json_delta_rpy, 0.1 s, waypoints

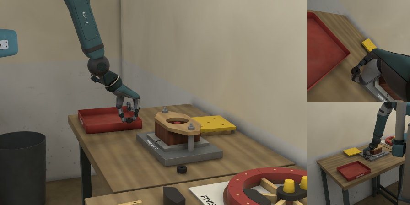R 280 537 917, 0 0 -100, 40 92 0, 13, tips 15 27 124, 15 67 125, 7 44 63. Base. Camera 1360 -546 1361, -64 73 -24, 75 66 0

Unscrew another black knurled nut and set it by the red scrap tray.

{"arm": {"position": {"x": -0.3, "y": 0.0, "z": -49.5}, "rotation": {"roll": 0.1, "pitch": 0.0, "yaw": 0.0}, "grip": 0.00, "thumb": {"thumb_x": 0.4, "thumb_y": 8.7, "thumb_z": -2.0}, "index": {"index_x": 1.6, "index_y": -10.9, "index_z": -2.8}, "middle": {"middle_x": 0.0, "middle_y": 0.1, "middle_z": 0.0}}}
